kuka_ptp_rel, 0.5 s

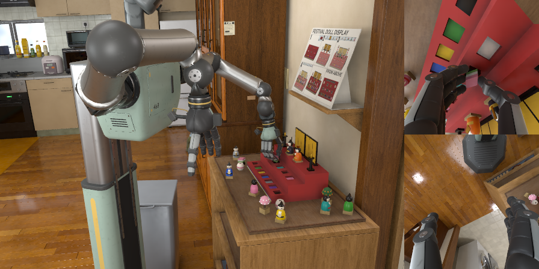R joints 121 48 -95 144 -84 27 97, 337 -185 369, 0 0 -100, 0 100 0, 126, tips 0 -75 145, 23 74 147, 0 74 147, -23 74 147. L joints 88 91 -114 103 -53 -7 -25, 412 541 116, 21 -2 -98, 55 83 10, 21, tips 0 20 145, 23 -15 146, 0 -19 147, -23 -17 146. Torso joints 781. Base. Camera 675 -1021 727, -35 88 -30, 93 36 -4

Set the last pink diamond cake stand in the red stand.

R: PTP_REL {A1 0.06, A2 0.00, A3 0.07, A4 0.15, A5 0.03, A6 0.06, A7 0.17}
L: PTP_REL {A1 0.83, A2 4.67, A3 2.31, A4 2.25, A5 -3.75, A6 0.38, A7 2.37}
L: GRIP(25.2)
L: SET_thumb({thumb_x 0.0, thumb_y 2.5, thumb_z 0.3})
L: SET_index({index_x 0.0, index_y -2.7, index_z 0.0})
L: SET_middle({middle_x 0.0, middle_y -2.4, middle_z 0.3})
L: SET_ring({ring_x 0.0, ring_y -1.9, ring_z 0.2})
